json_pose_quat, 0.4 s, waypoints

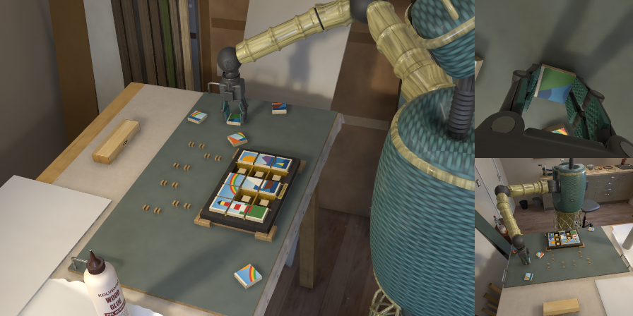R 783 -500 956, 0 0 -100, -99 -12 0, 51. Base. Camera 86 961 2073, 34 -70 -63, -92 -38 -8
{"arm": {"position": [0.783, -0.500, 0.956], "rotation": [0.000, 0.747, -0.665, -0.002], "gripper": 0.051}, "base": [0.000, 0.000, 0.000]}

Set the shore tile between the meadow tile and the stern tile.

{"arm": {"position": [0.781, -0.498, 0.965], "rotation": [0.001, 0.749, -0.663, -0.003], "gripper": 0.046}}
